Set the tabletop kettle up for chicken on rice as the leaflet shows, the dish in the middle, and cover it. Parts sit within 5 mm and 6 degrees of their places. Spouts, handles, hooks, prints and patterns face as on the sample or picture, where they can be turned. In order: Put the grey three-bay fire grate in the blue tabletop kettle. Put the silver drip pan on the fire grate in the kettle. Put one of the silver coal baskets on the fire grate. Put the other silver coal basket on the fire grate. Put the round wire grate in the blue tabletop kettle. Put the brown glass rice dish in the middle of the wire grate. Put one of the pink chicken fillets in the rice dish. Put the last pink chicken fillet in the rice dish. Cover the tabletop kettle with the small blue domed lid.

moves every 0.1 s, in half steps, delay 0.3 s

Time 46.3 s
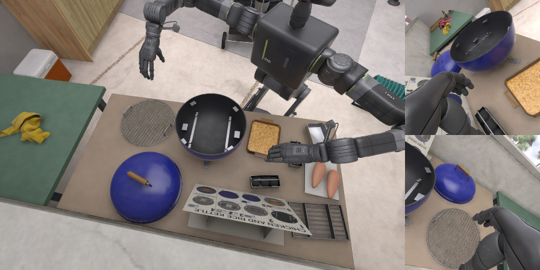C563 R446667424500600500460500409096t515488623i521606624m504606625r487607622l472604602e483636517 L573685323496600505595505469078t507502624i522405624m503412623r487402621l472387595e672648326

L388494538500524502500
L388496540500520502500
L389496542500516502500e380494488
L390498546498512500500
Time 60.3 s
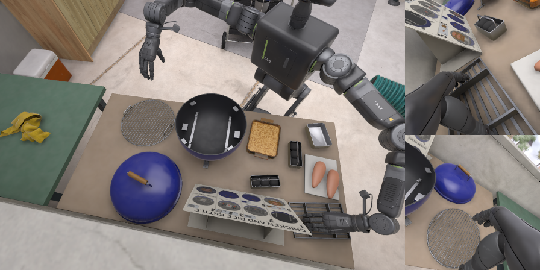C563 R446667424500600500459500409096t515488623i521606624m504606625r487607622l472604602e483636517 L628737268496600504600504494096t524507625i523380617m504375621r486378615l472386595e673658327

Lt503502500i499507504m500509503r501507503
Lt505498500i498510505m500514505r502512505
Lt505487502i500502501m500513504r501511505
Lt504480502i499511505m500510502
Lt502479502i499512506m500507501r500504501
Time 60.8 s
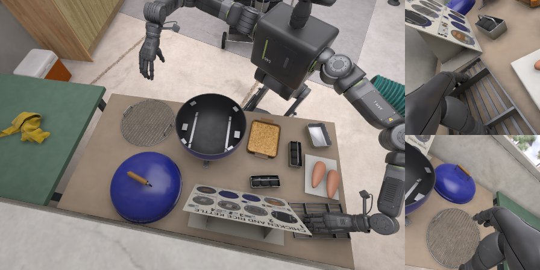C563 R446667424500600500459500409096t515488623i521606624m504606625r487607622l472604602e483636517 L628737268496600504600504494096t527507625i522383619m504383624r487384618l472386595e673659327

Lt501482502i498513506m500509502r500507502
L502502501500498500500m500509501r500509502
Li499512505r501511503
Lr501512503
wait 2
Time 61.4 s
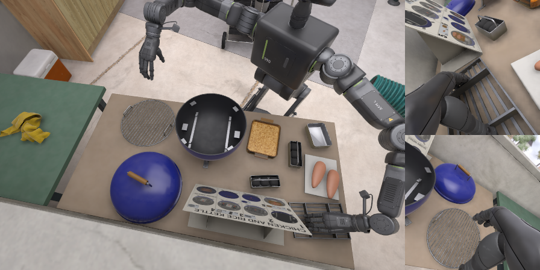C563 R446667424500600500460500409096t515488623i521606624m504606625r487607622l472604602e483636517 L628737268495600504600505494096t528504625i521384620m504389625r487389620l472386595e673659327

hold
hold
hold
Lt499490502i500505503m500503501r500499500
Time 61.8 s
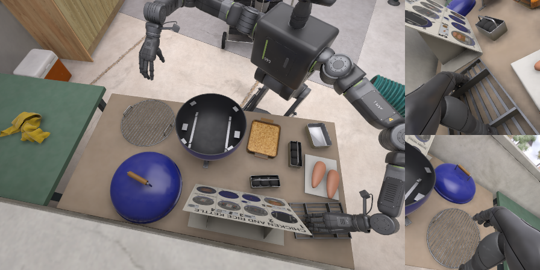C563 R446667424500600500460500409096t515488623i521606624m504606625r487607622l472604602e483636517 L628737268495600504600505495096t531505624i521385620m503390625r487391621l472386595e673659327

Lt499500500i501500500m500499500r500499500
Lt499501500i500499500r500499499l500499499
Lt500501499i500498499m500498499r500499499l500498498
Lt500502499i500497498m500498498r500498498l500497497
Lt500503499i500497498m500497498r500497498l500497497
Lt495511495i500494495m500491493r500492495l498493493
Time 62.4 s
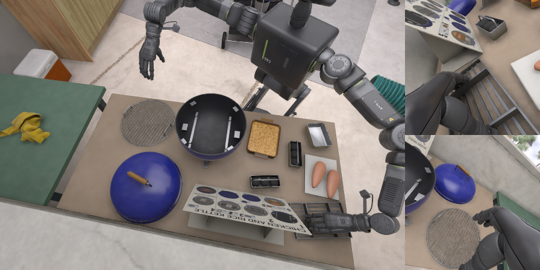C563 R446667424500600500460500409096t515488623i521606624m504606625r487607622l472604602e483636517 L628737268495600504600505495096t531507624i521383619m503388625r486390620l472385594e673658327

L500500500t490519491i500491491m501489491r501492495l498492492
Lt489517492i500490490r501492494l498494493
Lt491511494i500497495r501494495l500498498
Lt494505497i500501500l500501501
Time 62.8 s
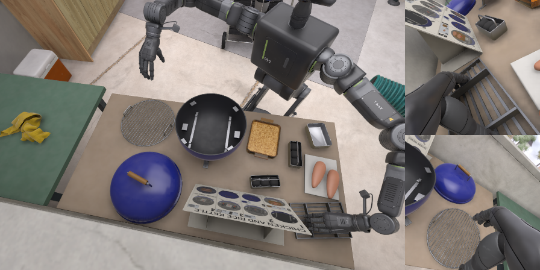C563 R446667424500600500460500409096t515488623i521606624m504606625r487607622l472604602e483636517 L628738268496600504600505495096t524522618i521377615m504379617r487381614l470377585e673658327

Lt496502498l501502502
Lr500499500l501503503
Ll501503503
hold
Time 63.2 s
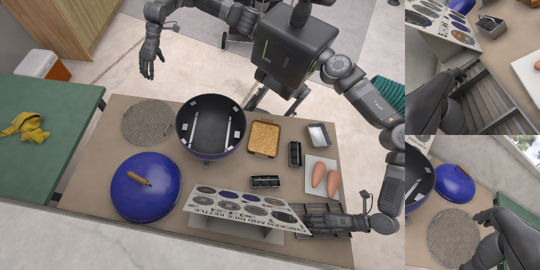C563 R446667424500600500460500409096t515488623i521606624m504606625r487607622l472604602e483636517 L628737268496600504600504495096t516529613i521376612m504376615r488377610l470378586e673658327

Ll500501502
L502500500l500501501
L504500501500498500500t500501500l500500501
L506502501500496498500
L507502502500496498500
L506500501500496500500
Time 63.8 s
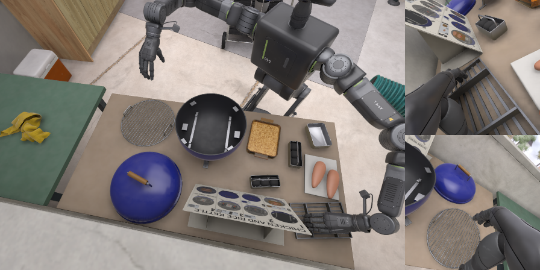C563 R446667424500600500460500409096t515488623i521606624m504606625r487607622l472604602e483636517 L629737268496600504600505495096t515529613i521377613m504376615r488376611l471381590e673658327

L504500501
hold
hold
hold
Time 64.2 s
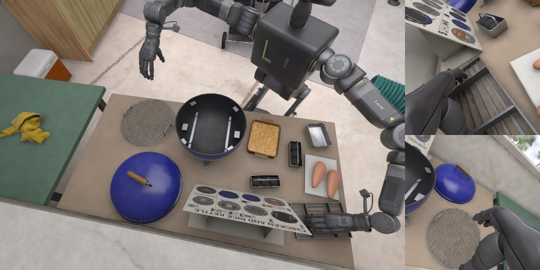C563 R446667424500600500460500409096t515488623i521606624m504606625r487607622l472604602e483636517 L630738268496600504600504498096t515530613i521377613m504376615r488376611l471381590e674658328

Lt487495502i502505504m500504505r498504505
Lt488485507
Lt490479509i501505504m500505505r499504504
Lt493483507i500505504m500505505r500501502
Lt493490502m500502503
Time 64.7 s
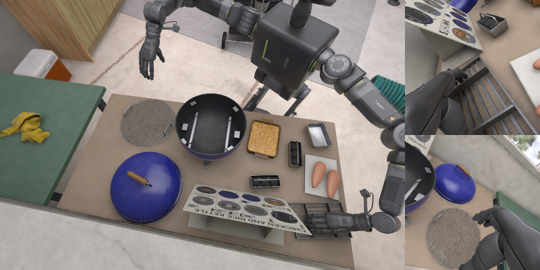C563 R446667424500600500460500409096t515488623i521606624m504606625r487607622l472604602e483636517 L630738268496600504600504498096t509527614i522379615m504378617r486378613l471381590e675658328

Lt495496500i500505503m500500501
Li500505503m500496500
Li500505503
hold
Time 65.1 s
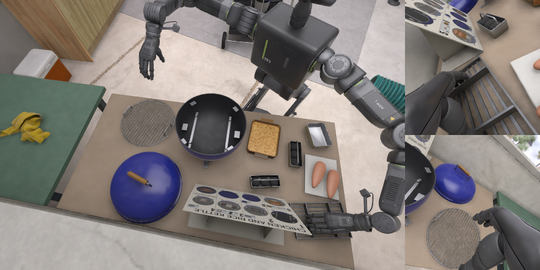C563 R446667424500600500460500409096t515488623i521606624m504606625r487607622l472604602e483636517 L630738268496600504600504498096t498508622i523382618m504382622r486379616l471381590e674658328

hold
Li501503502
Li501502501
Li501500500
L501502504i500498499
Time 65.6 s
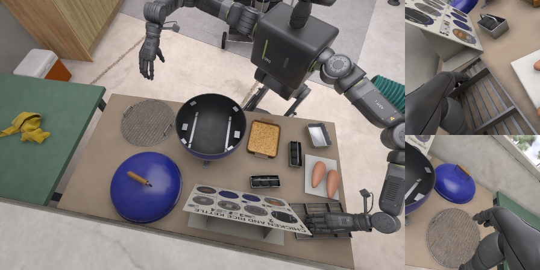C563 R446667424500600500460500409096t515488623i521606624m504606625r487607622l472604602e483636517 L629737268495600504600505498096t497507621i523382618m504378622r486379616l471381590e674658328

L502504508i500495497
L501504512i500495496
L499502515i500495496
L499500513i500498498
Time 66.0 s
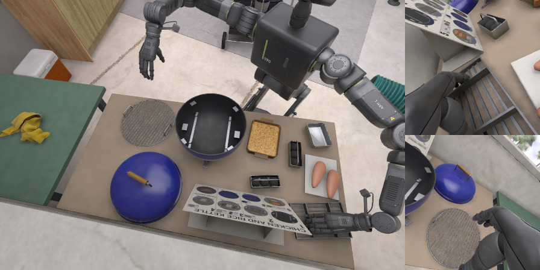C563 R446667424500600500460500409096t515488623i521606624m504606625r487607622l472604602e483636517 L630737268496600504600505498096t497507621i523380617m504378622r486379616l471381590e675658328

Li500495497
L500500502i501495496
hold
Li500501501
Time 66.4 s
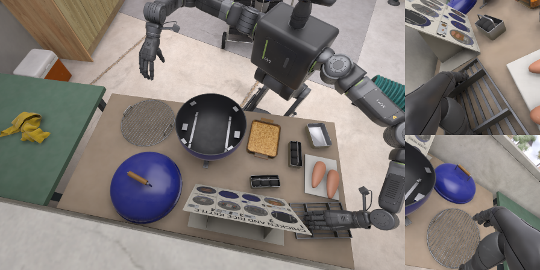C563 R446667424500600500460500409096t515488623i521606624m504606625r487607622l472604602e483636517 L630738270496600504600504498096t497507621i523377616m504378622r486379616l471381590e677657329

Lt501497500i499505503m500508502r501508504
Lt502491502i498510506m500514504r501513505
Lt503483504i499508505m500514504r501513505
Lt502487503m500514503r501514504
Lt498485502i499507503m500514502r501514504
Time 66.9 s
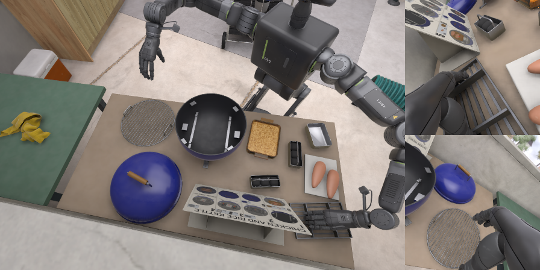C563 R446667424500600500460500409096t515488623i521606624m504606625r487607622l472604602e483636517 L629738270496600504600504498096t498504622i522380617m504385624r486385619l471381590e677657329

Lt496484502i499508504m499514503
hold
Lt497481503m500511502r501510503
Li499504502m500510502
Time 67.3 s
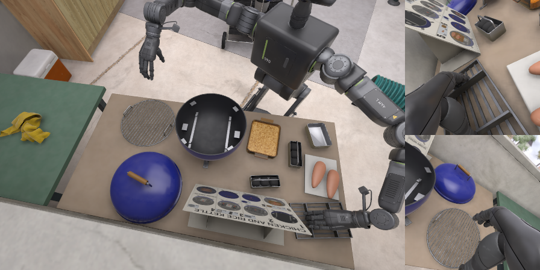C563 R446667424500600500459500409096t515488623i521606624m504606625r487607622l472604602e483636517 L629737270495600504600505498096t498506622i522383619m504389625r487390620l471381590e677657329

Lt500478504r501509502
hold
hold
hold
L500496500500500498500
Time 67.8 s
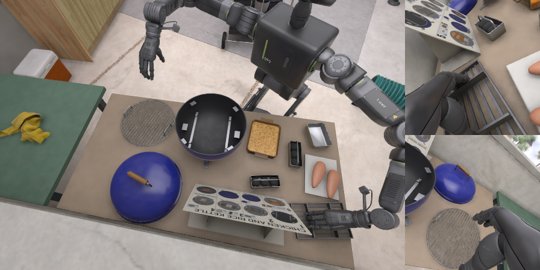C563 R446667424500600500460500409096t515488623i521606624m504606625r487607622l472604602e483636517 L630737270495600504600505498096t496507621i522384620m504389626r486390620l471381590e677656329

L500488500
L500482500
L500476500
Li500504502
L500486500i500504502
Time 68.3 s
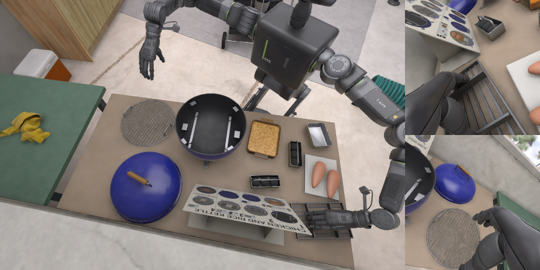C563 R446667424500600500460500409096t515488623i521606624m504606625r487607622l472604602e483636517 L630736270496600504600504498096t496507621i521385620m503389626r487390620l471381590e677656330

Lt498482503m500511502r500509502
Lt497483502
Lt496485501m500512502r501507501
L499498502r501505501
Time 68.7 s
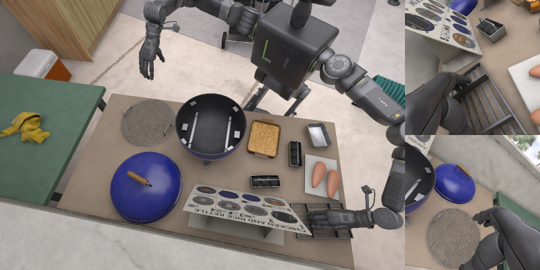C563 R447667424500600500460500409096t515488623i521606624m504606625r487607622l472604602e483636517 L630733270496600504600504498096t496503622i521390623m503389626r487397622l471381590e679655330

L499490502
L500480502t501494501m500506501
L500472502t500494500m500506501
L500480502
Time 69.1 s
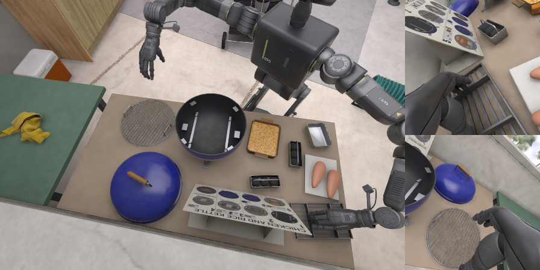C563 R446667424500600500460500409096t515488623i521606624m504606625r487607622l472604602e483636517 L630732270496600503600504498084t492493623i521391623m503396627r488403623l471381590e679654331

Lm500502500
L500500500
hold
hold
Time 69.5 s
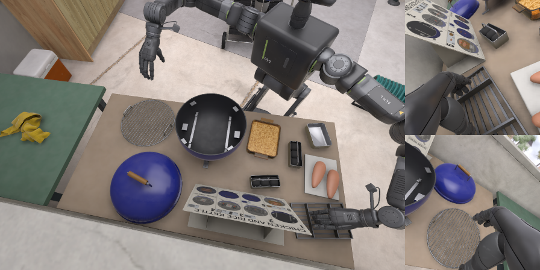C563 R446667424500600500460500409096t515488623i521606624m504606625r487607622l472604602e483636517 L630728271496600504600504498073t492485623i521391623m503403629r488404623l471381590e680653331

hold
B500500506
B501500518
L500500500 B502500531
B503501542
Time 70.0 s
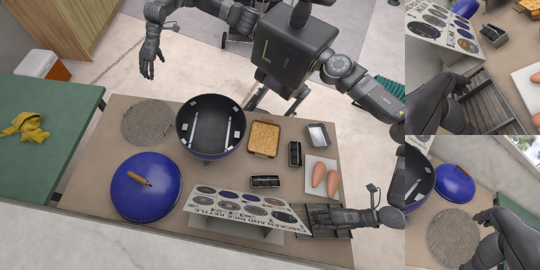C563 R447667423500600500460500408096t515488623i521606624m504606625r487607622l472604602e483636516 L631728271496600504600504498073t492485623i521391623m503404628r488404623l471381590e681653332

B504501552
B505501561
B505501567
B505501572
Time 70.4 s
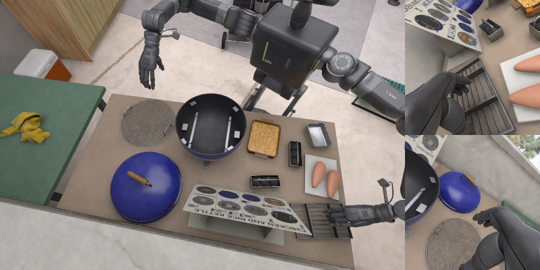C563 R450667400500600500474500403096t515488623i521606624m504606625r487607622l472604602e474636500 L655728276496600503599504513073t492485623i521391623m503404628r488404623l471381590e693653342

B505501575
B506502576
B506502574
B505501570
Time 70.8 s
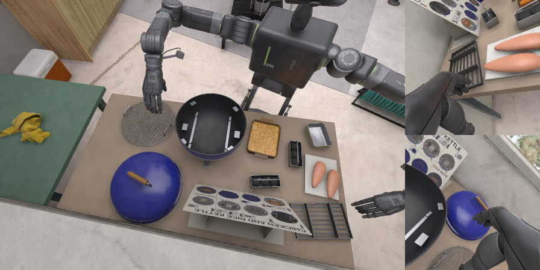C563 R463667366500600500496500400096t515488623i521606624m504606625r487607622l472604602e463636470 L689728290495600502594504535073t492485623i521391623m503404628r488404623l471381590e712653362

B504501562
B504501556
B503501545
B503501535
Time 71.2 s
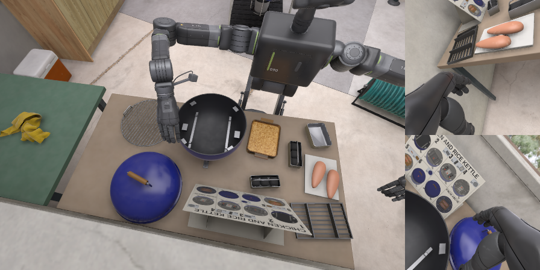C563 R478667340500600500515500401096t515488623i521606624m504606625r487607622l472604602e460636438 L715728308495600501586504552073t492485623i521391623m503404628r488404623l471381590e725653386

B502500523
B501500511
hold
hold
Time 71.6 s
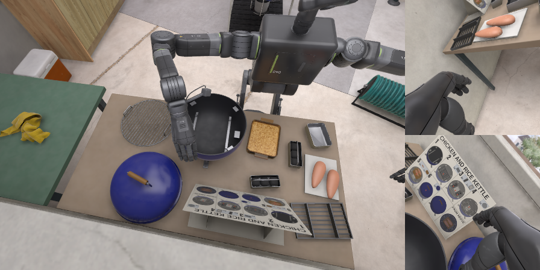C563 R490667326500600500526500403096t515488623i521606624m504606625r487607622l472604602e461636421 L729728321494600501579504561073t492485623i521391623m503404628r488404623l471381590e730653400

hold
hold
hold
Lt504505501i501501500m500499499r500505500
Lt511515502i502502501m501496499r500526495l501514510
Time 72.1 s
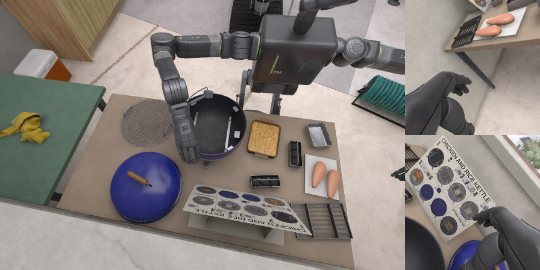C563 R491667325500600500526500403096t515488623i521606624m504606625r487607622l472604602e461636421 L730728321495600501579504561073t492485623i521391623m503404628r488404623l471381590e731653400

Lt514522500i502502501m502492498r501550474l504551515
Lt514521499i502502501m503491498r502548450l507575490
Lt513514498r503525453l506561462
Lt509507499m501497499r501506471l504530459
hold
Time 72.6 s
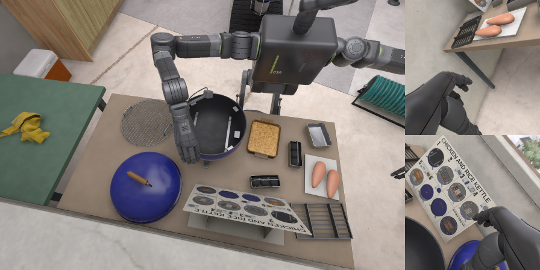C563 R491667326500600500526500403096t515488623i521606624m504606625r487607622l472604602e461636421 L730728321495600501579504561096t508508623i523393624m506395626r490459585l476447596e731653400

Lr500500496l501500492
Lr500500498
Ri501500500r500495501 Ll500499497
Rm501500500r500472499l501485506 Ll501500499
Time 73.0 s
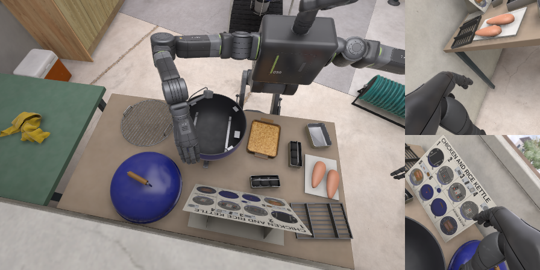C563 R491667326500600500526500403096t515488623i521606624m504606625r487607622l472604602e461636421 L730728321495600501579504561096t515512623i524394624m506394625r490460567l478462562e731653400

Ri502500500m502500500r501440477l505454502
Rr502442452l507437477
Rr505467448l506453454
Rr503493469l504482458
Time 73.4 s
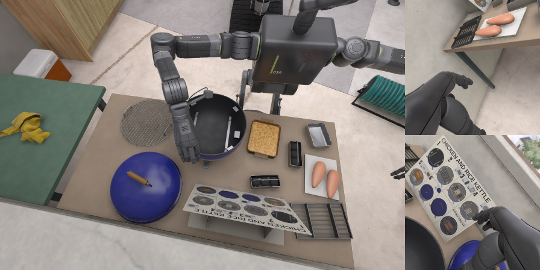C563 R491667325500600500526500403096t515488623i523605624m505606625r485558611l473571608e461636421 L730728321495600501579504561096t515513623i524394624m506394625r490460566l479461560e731653400

Rr500499492
Rr500500498l501500496
R506504499500498500500t500504501i501493501m500496500r499500497l501501497 L493500496t500496501i500504501m500504500
R523510492500494502500t500510501i501487501m500490500 L478498487497504497500t500490501i500510501m500510500
